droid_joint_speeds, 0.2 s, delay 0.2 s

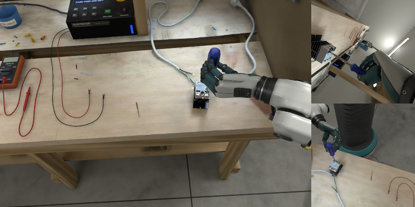R joints -16 44 120 16 -18 -63, 496 -367 205, 90 -42 -15, 41 91 -9, 20, tips 15 28 125, 21 62 126, 4 63 125, -13 61 121, -27 56 108. Torso joints 426. Camera 275 58 770, 40 -36 -85, -73 -68 -6

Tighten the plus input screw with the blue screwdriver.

[0.41, -1.08, 0.00, -1.05, -0.77, 0.07, 0.94, 0.000, 0.000, 0.000, 0.000, 0.000, 0.000, 0.000, 0.000, 0.000, 0.000, 0.000, 0.000, -0.006, 0.006, 0.005, 0.000]
